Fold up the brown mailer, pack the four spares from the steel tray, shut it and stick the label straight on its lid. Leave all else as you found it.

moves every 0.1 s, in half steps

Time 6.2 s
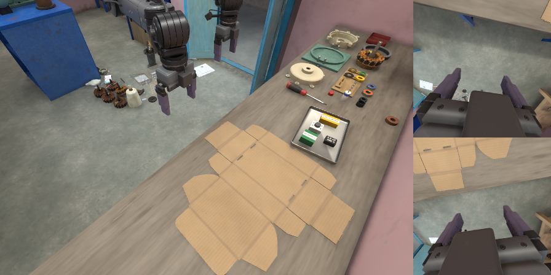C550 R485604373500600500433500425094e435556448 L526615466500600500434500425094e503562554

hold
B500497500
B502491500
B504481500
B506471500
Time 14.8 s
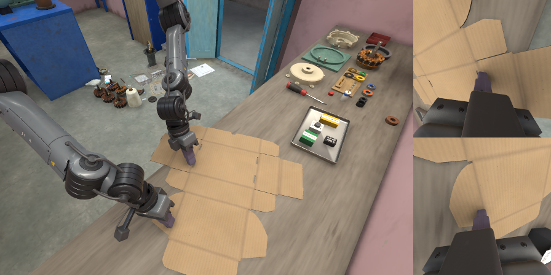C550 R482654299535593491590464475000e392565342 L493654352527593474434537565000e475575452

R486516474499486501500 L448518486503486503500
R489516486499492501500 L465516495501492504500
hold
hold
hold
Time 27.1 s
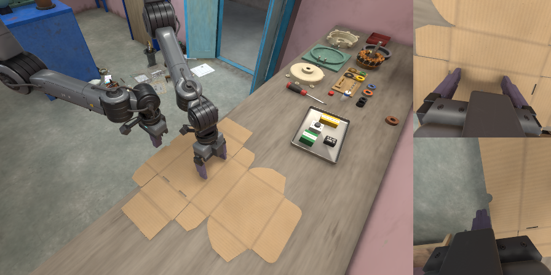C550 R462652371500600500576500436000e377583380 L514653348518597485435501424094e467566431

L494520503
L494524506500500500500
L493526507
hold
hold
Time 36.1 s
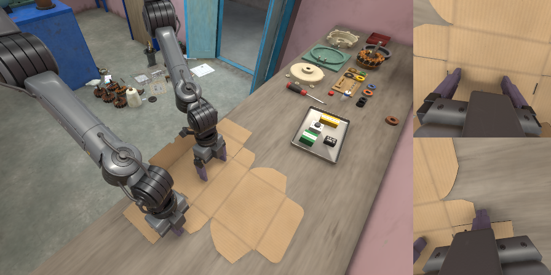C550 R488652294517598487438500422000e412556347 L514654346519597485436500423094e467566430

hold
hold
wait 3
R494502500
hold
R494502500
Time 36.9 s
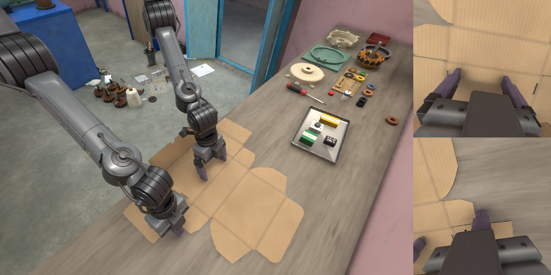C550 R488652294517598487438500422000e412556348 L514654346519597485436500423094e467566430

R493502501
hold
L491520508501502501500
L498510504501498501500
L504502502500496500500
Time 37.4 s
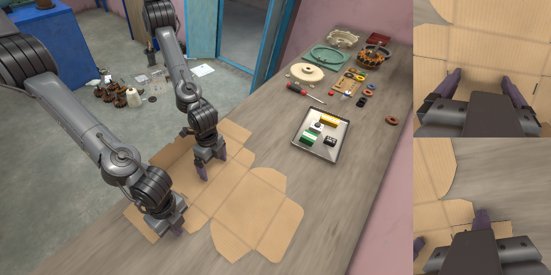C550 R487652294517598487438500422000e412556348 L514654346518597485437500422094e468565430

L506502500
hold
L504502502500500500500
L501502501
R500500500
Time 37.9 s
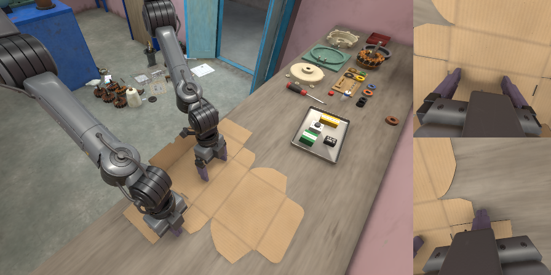C550 R487652294517598487438500422000e412556348 L514654346519597485438500422094e468565429

Re491518503 L501500501e497512506
Re481538507 Le496528510
Re479546507 Le495536513
Re483542505 Le497534511
Re489532505 L499502499e497528508
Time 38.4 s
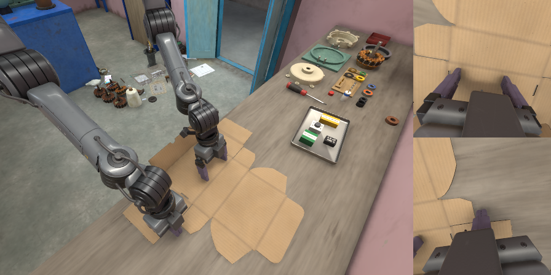C550 R487652294517598486438500422000e408565349 L515654347519597485438500422094e467572432

R500502500 Le500514503
hold
L500502500
hold
hold
R507504499 L499512501
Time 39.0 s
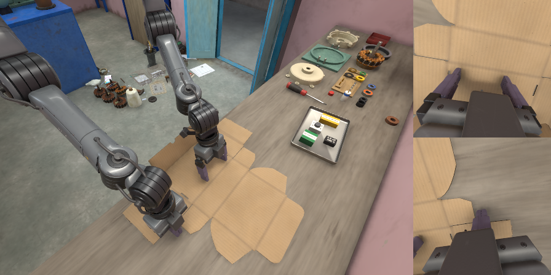C550 R487652294517598487438500422000e408567349 L515654346519597485438500422094e467573432

R513508496499500499500 L497522503
R513512499 L497524503
R507516504
R505510509
R507506513 L498524504499500499500
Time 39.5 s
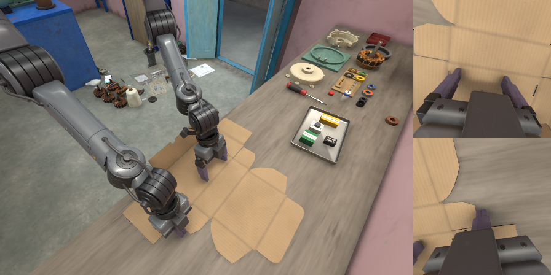C550 R490654294518597486438500422000e412563348 L515654346518597486438500422094e467573432

hold
R504506510
R503500509 L497524503
R503492509
R504482510
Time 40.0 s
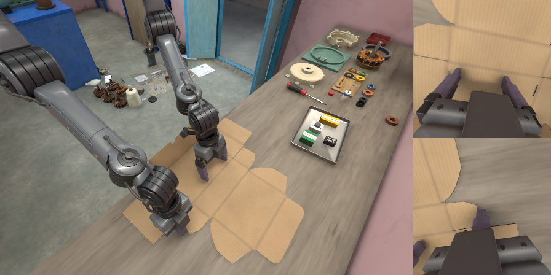C550 R490653295517597485438499422000e412564349 L515654346518597485438500422094e467573432

R505476511
R508472514
R511468520
R521464530
R527464540501498499500
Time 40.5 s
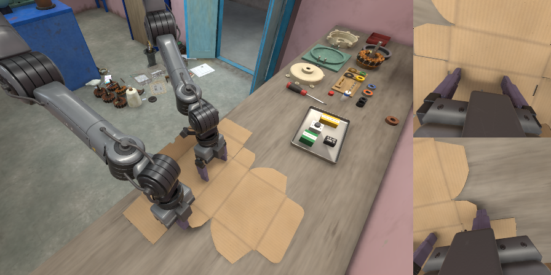C550 R492645297517597485438499422000e409568352 L515654346518597485438500422094e467573432

R536476549502490490500
R541494555500482480500
R542508559502472473500
R543506550504462466500
R541514546507458463500
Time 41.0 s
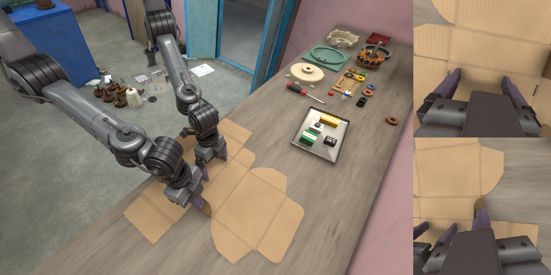C550 R504642311538592492456510411000e406573359 L515654346519597485438500422094e467573432

R536522543509458466500
R526524530509466475500
R517524517510476482500
R511526512510480485500e529462470
R510524510509482486500
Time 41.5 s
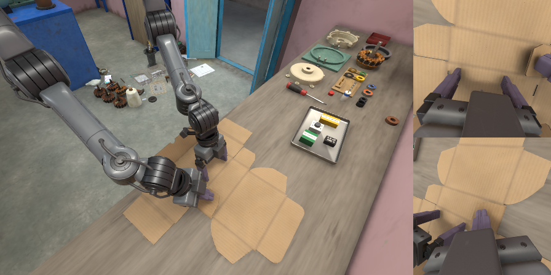C550 R511648318558581514488525404000e411567353 L515654346519597485438500422094e467573432

R500502506500492497500e506482478
R490474498493504510500
R483464502490510518500
R484458501490510518500
R466456488488516522500
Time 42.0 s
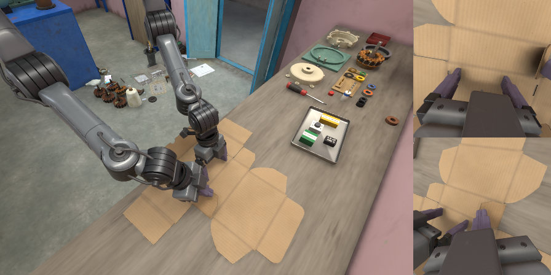C550 R509642319552585508485519403000e407571356 L515654346519597485438500422094e467573432

R431456477491526531500
R402464467496532537500
R388480455499534537500
R390502439502532534500
R401524423508528531500
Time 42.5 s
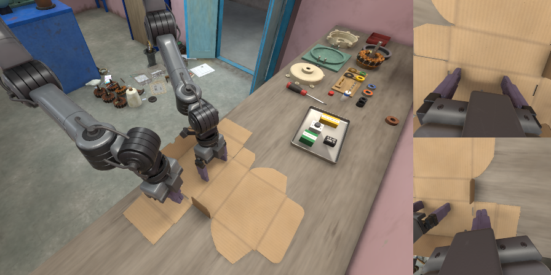C550 R485635308523597494455506411000e398578359 L515654346519597485438500422094e467573432

R412536410509524527500
R419540409508522526500
R430552423508518523500
R453566445505512514500
R472558471503506509500
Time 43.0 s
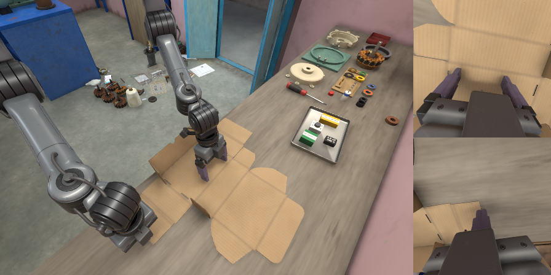C550 R466648287502600500439501421000e400568343 L515654346519597485438500422094e467573432

R488530490
hold
hold
hold
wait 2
R500498500
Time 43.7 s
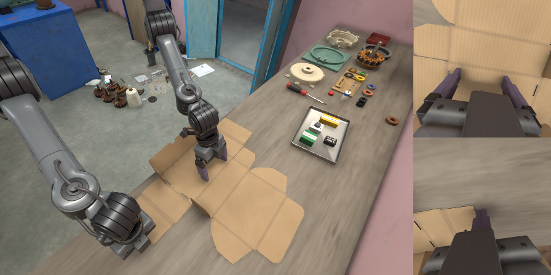C550 R465652286500600500438500422000e402565341 L515654346519597485438500422094e467573432

hold
hold
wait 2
Re500490489
hold
R500508500 L494524506
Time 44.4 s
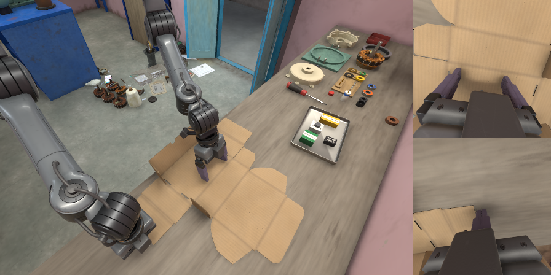C550 R465651285500600500438500422000e402564340 L515654346519597485438500422094e467573432

R506524506 L493524507
R508526509
R508514512
R505506514
L491524505
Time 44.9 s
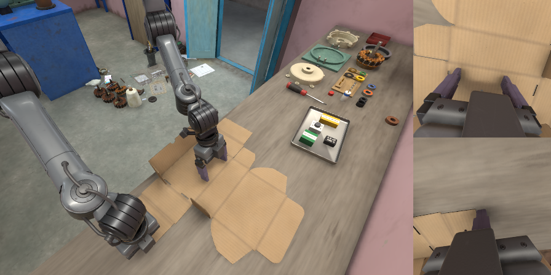C550 R466655286500600499438499422000e405561339 L515654346519597485438500422094e467574433

R504504513
R505500514
R505494514503500497500
R507490516506500494500
R507486516514498489500
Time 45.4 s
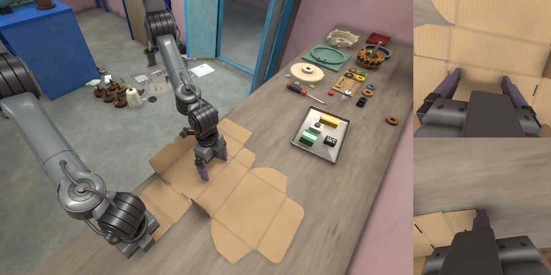C550 R466653286500600500437500422000e404563340 L515654346519597485438500422094e467574433

R508484517524498482500
R509480521532500472500
R511478526532502464500e483496483
R512480530528504457500e475512494
R512482533522508454500
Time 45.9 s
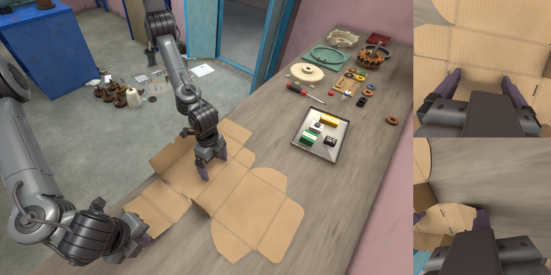C550 R468646288526594522441534427000e400562336 L515654346519597485438500422094e467574433

R515482539510512455500
R517476547495514460500
R519468551488518467500
R519458546487518471500
R522456546489516474500
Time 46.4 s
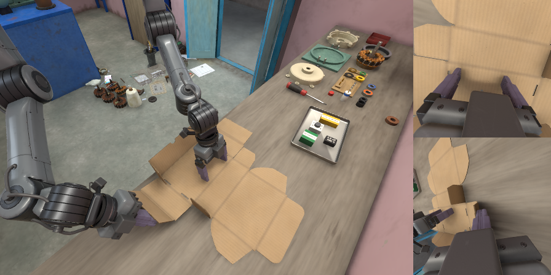C550 R473637298559580513446550432000e393579357 L515654346519597485438500422094e467574433

R526458547492514474500
R531464553496512476500
R536472555501512477500
R519486529503504492500
R488502487501490518500
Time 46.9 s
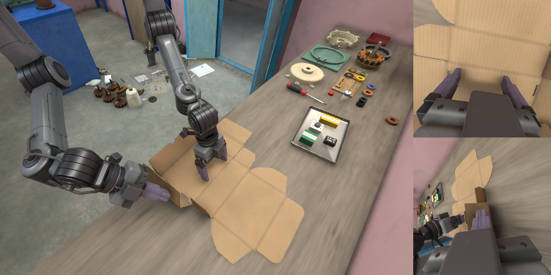C550 R481628310573568504449558436000e394584375 L515654346520597485438500422094e467574432

R470490463493486537500
R477456473484490538500
R488450490484494527500
R494474497491498514500
R496494498
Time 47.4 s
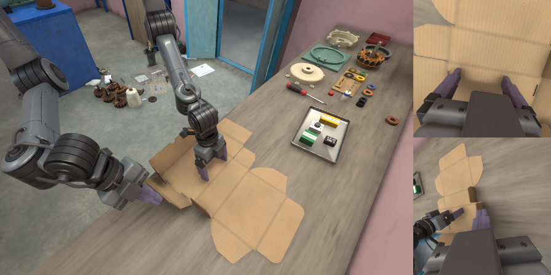C550 R477621304553585501442537427000e397581367 L515654346519597485438500422094e467574433

hold
R496500501
R507502516498498504514 L494506506
R527506540493498513500 L499474501
R542508559490498518528 L506444503500498500488
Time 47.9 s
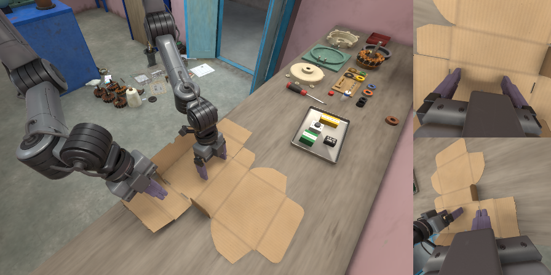C550 R481622310547588498441531426008e396582368 L514650346519597485438500422094e466575433

R548508562490498521500 L514434512499498499500
R547508560488498520528 L513446529497500497467
R545512562488498520500 L510460540497500497500
R541520560490498518515 L507466554497500497462
R541526555490498515500 L508464564496500498500
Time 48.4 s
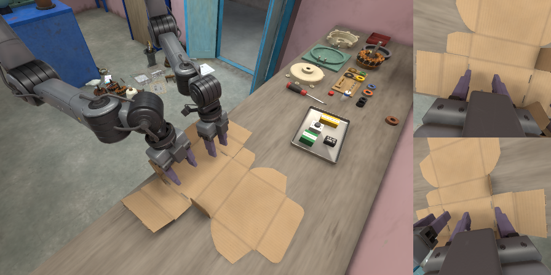C550 R493625326530595489438511422057e396581365 L517636357521596482438499421043e466581445

R536536549491498514515 L504466579493500501472
R532548545493498513500 L496468595489500503500
R526556539494500508511 L484480601490500504484
R519558532496500504500 L467496595494500503500
R512556519497500503506 L450514584496500501497
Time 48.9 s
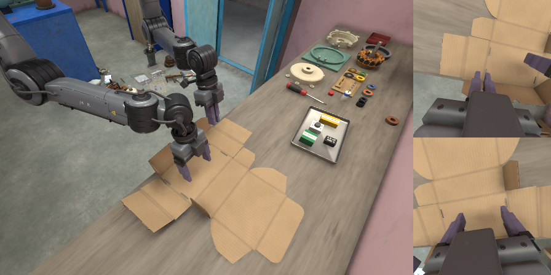C550 R501639337522596483438501422088e401577361 L512630382519595475438492422005e454590468

R507554510 L440526574
R504552507500500500506 L435534568500498500495
R504550504 L433536566
R503544506 L448526550
R497532506 L474512522
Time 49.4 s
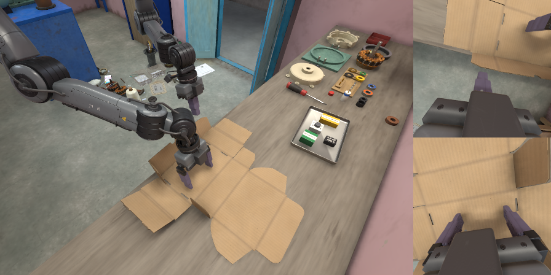C550 R501653339521596483438500422094e405575360 L496638398520595474439492421000e442590490

R497522503
R496520501
R494524503
hold
hold
L500500503
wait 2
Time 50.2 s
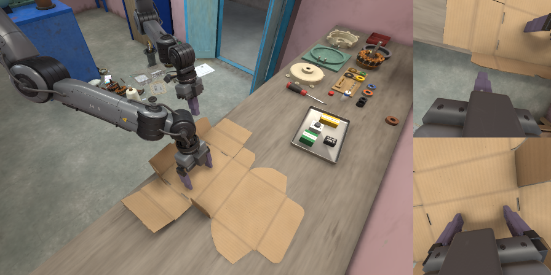C550 R501653339522596483438500422094e405575361 L496638398520595474439491422000e441590490

hold
L498500504
hold
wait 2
R494524506 L504524499
R494524508 L510546496
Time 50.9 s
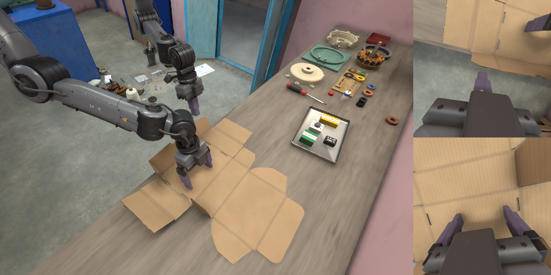C550 R501653339522596483438500422094e404575361 L497640398519595474439491422000e440590490

L511554495500502500500
L516548493
L536518491
L556482483
L555466467
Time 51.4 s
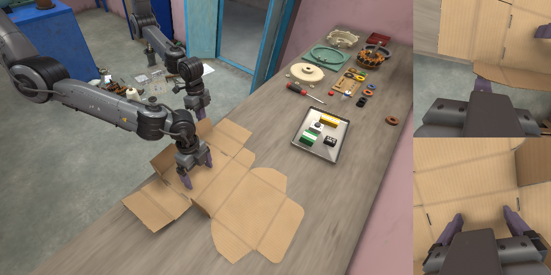C550 R501653339522596483438500422094e404575361 L505647394519595474438491422000e440591481

L539466451
L517470437496506498500
L496478432492512494500
L472488436489516494500
L456498445487518495500
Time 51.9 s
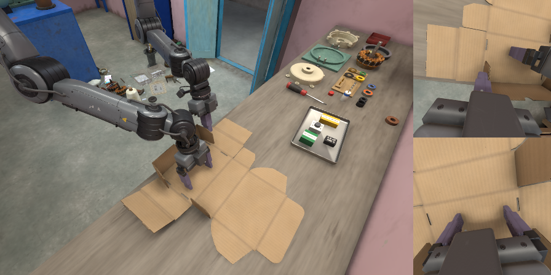C550 R501653339522596483438500422094e404575361 L508641377519593468432489428000e446590470

L440510460486518494500
L435512479490516496500
L473478504501504501500
L524440519514492506500
L567446527518486507500
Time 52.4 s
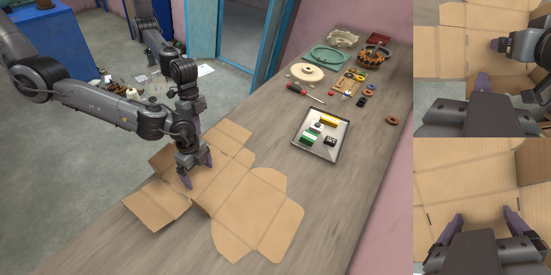C550 R501653339522596483438500422094e404575361 L500636373518592465427489433000e446590471

L594476535517484506500
L607502534514484503500
L611514524513484502500
L610524503511488503500
L607532481510494502500
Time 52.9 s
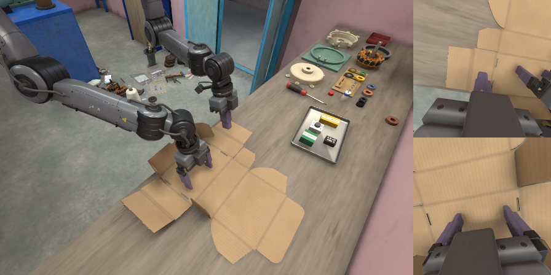C550 R501653339522596483438500422094e404575361 L528636378518596479437495422000e461587459

L600536466510498499500
L594542463510498499500
L570556478506500500500
L541566494
L514548503
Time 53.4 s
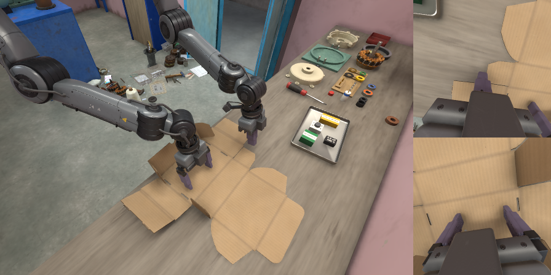C550 R501653339522596483438500422094e404575361 L550649370517598486438500422000e479575442

L503516503
hold
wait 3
L500502506
hold
hold
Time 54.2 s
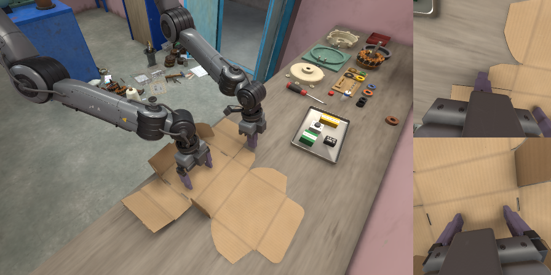C550 R501653339522596483438500422094e404575361 L550651370518597486438500422000e480574442

hold
L497516503
L494530500
L490522493
L490508490
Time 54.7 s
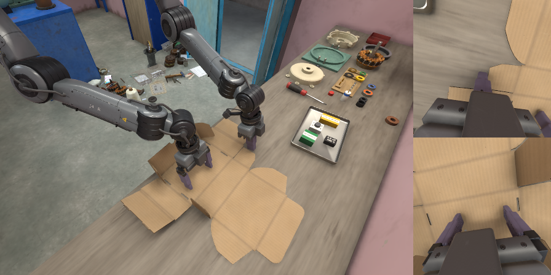C550 R501653339522596483438500422094e404575361 L550654370518597486438500422000e481573441

L489508491
hold
L489502494
L490494496
L492484494
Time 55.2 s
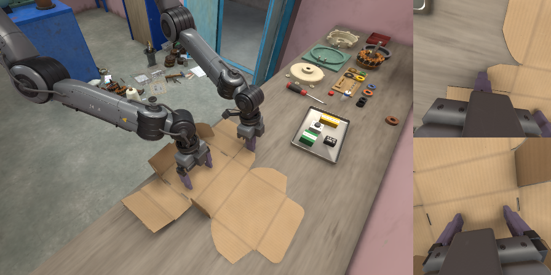C550 R501653339522596483438500422094e404575361 L549653369518597486438501421000e480573440

L490476493
L488470490
L483466485
L475464474
L467464465499502501500
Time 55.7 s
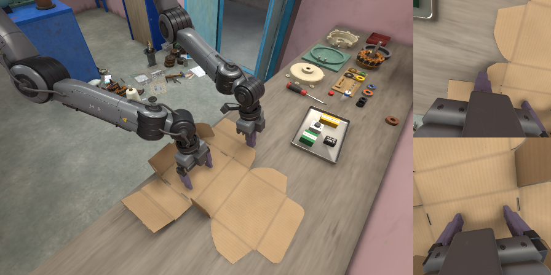C550 R502653339522596483438500422094e404575361 L547644366519597487438501422000e478574441

L460476455490510498500
R494524508500498500500 L453494448482518495500
L450508448473530495500
L460506450466538496500
L463514452465542501500
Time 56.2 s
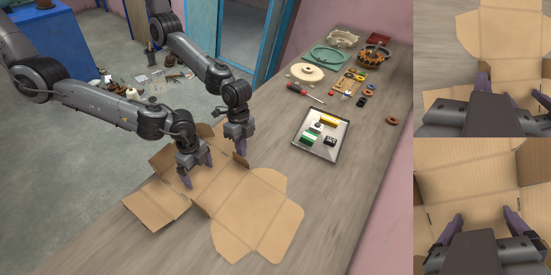C550 R502653339522596482438500422094e404575361 L536643351515591461420488441000e470578441

L464524454465542503500
L471538461464542506500
L478540471470538506500
L489498494494516500500
L500450517520494492510
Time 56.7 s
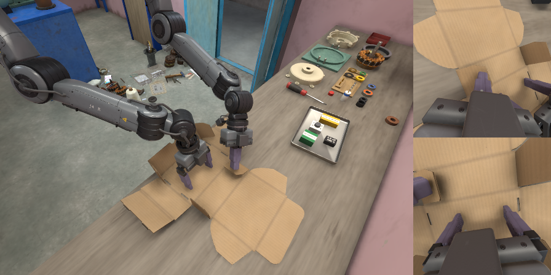C550 R502653339522596483438500422094e404575361 L531646344501582443408478467000e473575438

L502442526531500484507
L508456523532518478525
L514474520527530479500
L511486517523536481534
L511494517522542482500
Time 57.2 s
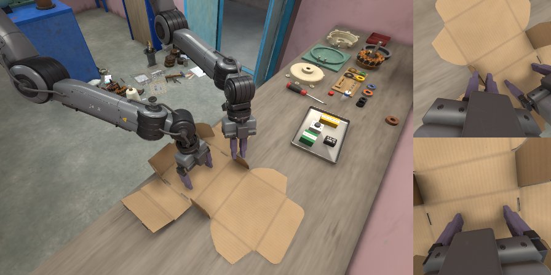C550 R502653339522596482438500422094e404575361 L533637349508593465401503487025e475576440

L511498514522546482540
L514498514520548481528
L512500516520548481530
L511500514520548481500
L512500513520548483519
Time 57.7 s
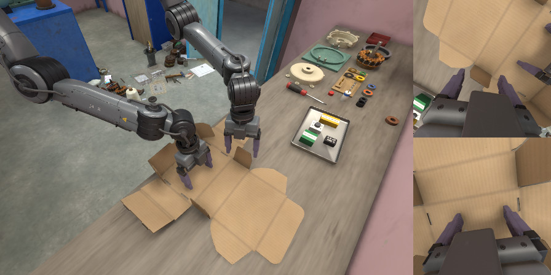C550 R502653339522596482438500422094e404575361 L537636352512597479408519534084e485570440

L511500514520550483500
L511500514519548482500
L505502511513530488500
hold
L498502504503502500500
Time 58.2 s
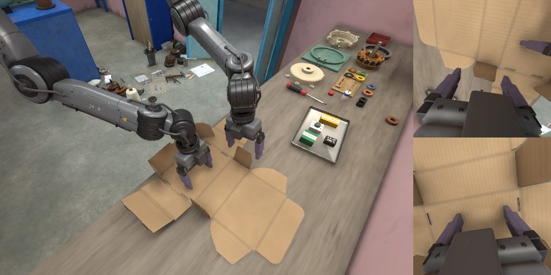C550 R502653339522596482438500422094e404575361 L539636354517598487424522561094e490566439

hold
hold
L498524504
L497548506499500501500
L497558508
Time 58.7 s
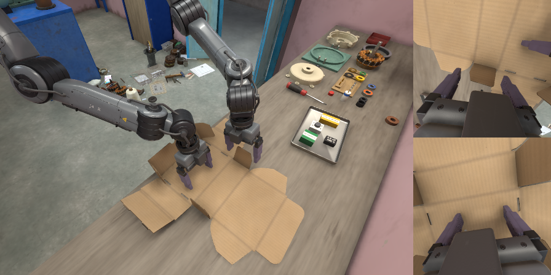C550 R502653339522596482438500422094e404575361 L538643354517598487424521561094e490565438

L498552510
L491530511
L483506517
L477482522504500504500
L477464522508500509500
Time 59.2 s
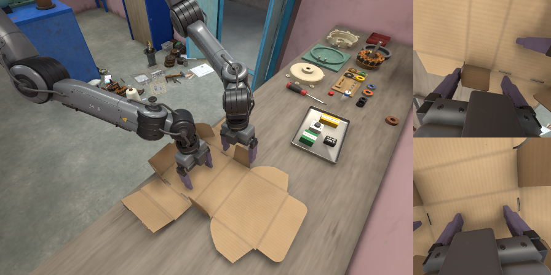C550 R502653339522596483438500422094e404575361 L535645357515598488423519561094e489568440

L471462525514500514500
L467466529517500520500
L461474534519502523500
L458478537519502523500
L452486540518500522500
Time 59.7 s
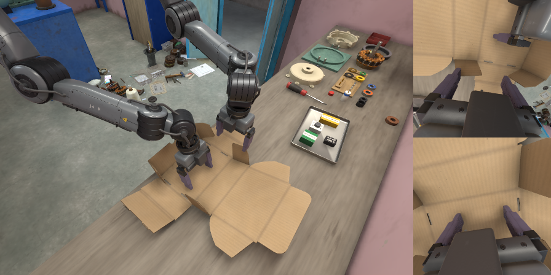C550 R502653339522596483438500422094e404575361 L528634363499600501422498563094e485568436

L448496541517500520500
L447506543514500514500
L447516545510500510500
L447524545511500514500
L452528540512500516500
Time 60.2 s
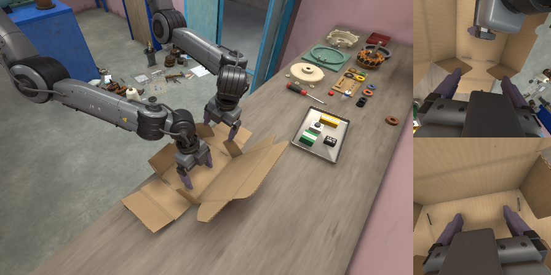C550 R502653339522596483438500422094e404575361 L516633373490599509422486562093e474574436

L467528526506500506500
L484526512496502496500
L500520500492502491500
L512514492490500490500
L517512486490500490500
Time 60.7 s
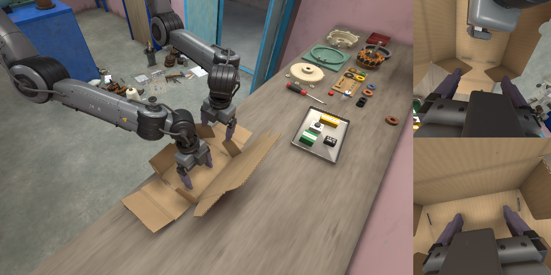C550 R502653339522596483438500422094e404575361 L516635373500600501422499562093e471578442

L514514489493500493474
L504518493
L494522497501502504460
L489524500503502506460
L486528500504502507460
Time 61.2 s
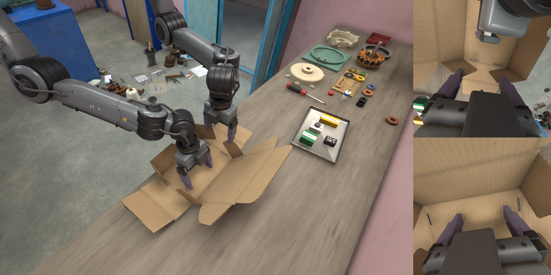C550 R502653339522596483438500422094e404575361 L518635370504600497422505562078e474578445

L483534497508500512460
L482536493511500514468
L482536493510502516500
L482540495511502517500
hold
